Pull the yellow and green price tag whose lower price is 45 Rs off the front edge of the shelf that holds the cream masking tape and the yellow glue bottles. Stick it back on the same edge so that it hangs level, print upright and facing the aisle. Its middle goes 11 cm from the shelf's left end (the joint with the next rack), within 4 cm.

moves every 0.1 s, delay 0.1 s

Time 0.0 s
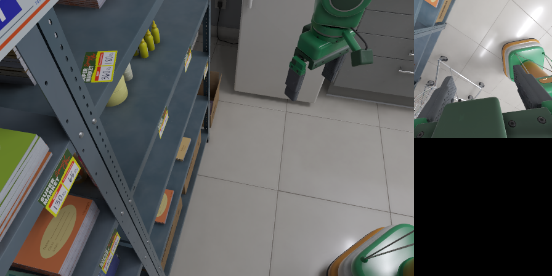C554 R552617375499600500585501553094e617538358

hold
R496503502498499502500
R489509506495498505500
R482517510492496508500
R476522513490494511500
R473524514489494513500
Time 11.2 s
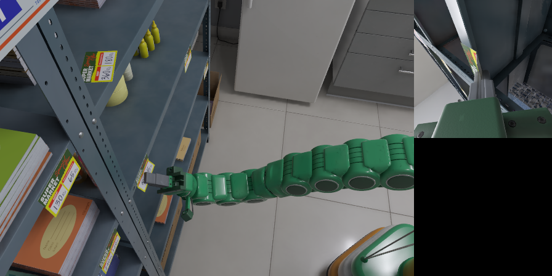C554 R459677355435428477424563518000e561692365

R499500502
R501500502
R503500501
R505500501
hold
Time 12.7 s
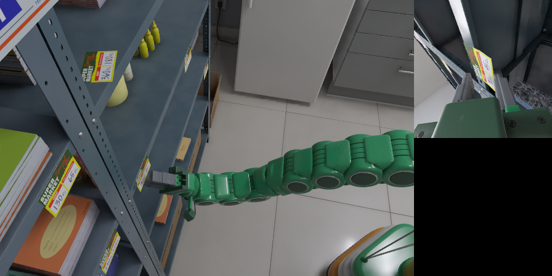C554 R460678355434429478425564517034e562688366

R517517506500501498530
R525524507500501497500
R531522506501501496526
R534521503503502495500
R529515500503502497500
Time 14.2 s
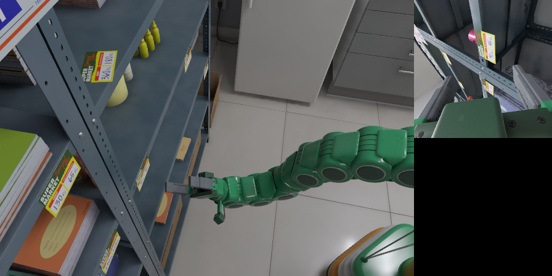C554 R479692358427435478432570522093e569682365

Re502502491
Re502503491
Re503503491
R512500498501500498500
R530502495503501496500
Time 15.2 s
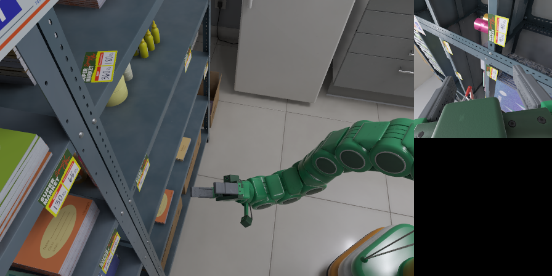C554 R499692353421445474439575527093e586669372

hold
hold
hold
hold
hold
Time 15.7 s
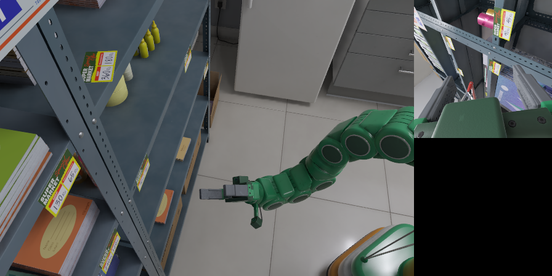C554 R502691351421445473439574528093e587669374

hold
hold
hold
hold
hold
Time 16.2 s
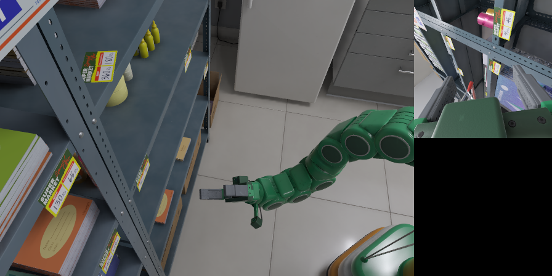C554 R502691351421445473439574528093e586669374

hold
hold
hold
hold
hold
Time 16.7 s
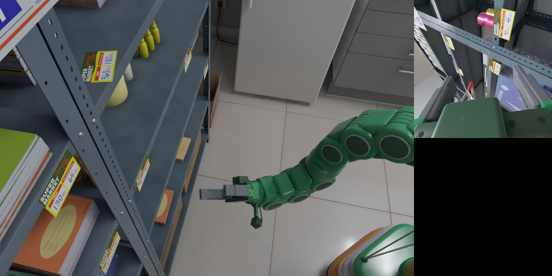C554 R502691351421445473439574528093e586669374

done
